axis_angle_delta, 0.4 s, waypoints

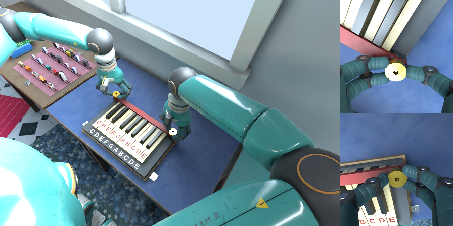R 465 -132 74, -1 2 -100, -10 -100 -2, 17, tips 0 -18 145, 12 16 146, -12 16 146. L 464 135 59, 1 -3 -100, -48 88 -3, 19, tips 0 20 129, 12 -17 130, -12 -16 130. Base. Camera 188 -275 619, 50 29 -82, 59 -81 7

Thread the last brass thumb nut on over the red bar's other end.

right position: 0.1 0.0 -0.1; rotation: 0.00 0.00 1.00 10.2; gripper: 2.5; thumb: 0.0 -0.4 0.0; index: 0.0 0.4 0.0; middle: 0.0 0.5 0.0
left position: 0.0 0.0 -0.1; rotation: 0.00 0.00 1.00 9.9; gripper: 2.6; thumb: 0.0 0.4 0.0; index: 0.0 -0.5 0.0; middle: 0.0 -0.4 0.0
